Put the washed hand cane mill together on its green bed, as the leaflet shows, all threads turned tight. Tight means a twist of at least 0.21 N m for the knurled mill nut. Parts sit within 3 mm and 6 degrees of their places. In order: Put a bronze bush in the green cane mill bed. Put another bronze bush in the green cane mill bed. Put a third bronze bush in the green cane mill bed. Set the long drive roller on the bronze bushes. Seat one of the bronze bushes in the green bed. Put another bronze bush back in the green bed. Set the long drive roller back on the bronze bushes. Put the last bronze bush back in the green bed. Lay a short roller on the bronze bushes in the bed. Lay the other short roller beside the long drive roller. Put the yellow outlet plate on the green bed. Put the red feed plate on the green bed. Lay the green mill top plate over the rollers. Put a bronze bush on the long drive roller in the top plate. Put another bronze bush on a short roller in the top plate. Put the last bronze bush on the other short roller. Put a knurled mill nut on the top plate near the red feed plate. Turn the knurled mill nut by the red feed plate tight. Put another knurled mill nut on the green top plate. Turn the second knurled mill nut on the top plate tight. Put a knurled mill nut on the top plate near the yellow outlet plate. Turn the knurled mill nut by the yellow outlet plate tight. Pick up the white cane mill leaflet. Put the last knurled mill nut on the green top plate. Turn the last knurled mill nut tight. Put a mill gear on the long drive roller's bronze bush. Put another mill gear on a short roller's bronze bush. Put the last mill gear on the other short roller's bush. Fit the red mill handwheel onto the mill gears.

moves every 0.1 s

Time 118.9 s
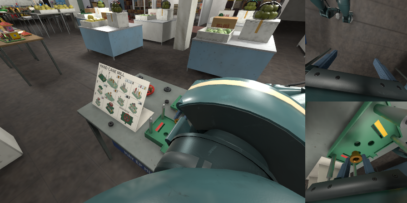C542 R531621343460590484537500407035e603547300 L401563205500600500442500419110e403532134 E446541

R496515487500491500500e498502505
R499510497
hold
R500500500
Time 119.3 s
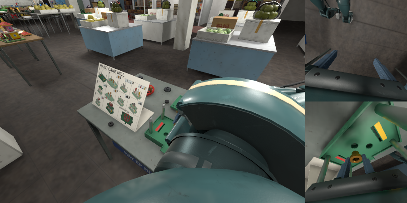C542 R531624341460590482541500409035e602548302 L401563205500600500442500419110e403532134 E446541

hold
R500501500
R500508500500500501500
R500516500
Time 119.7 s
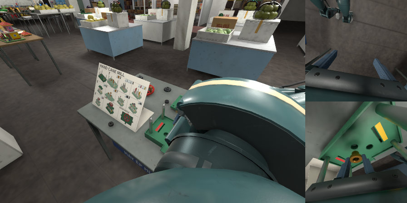C542 R531627341460590482541500409035e602548302 L401564205500600500442500419110e403532134 E446541

R501517500
R501514500501500500500
R500508500
hold
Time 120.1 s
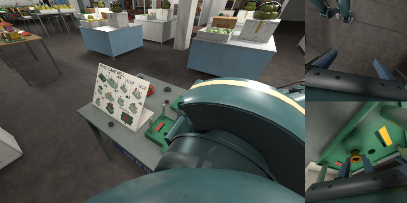C542 R531632341460590483541501409035e601549304 L401563205500600500442500419110e403532134 E446541

hold
hold
R500502500
R500504500
R500505500e499504501
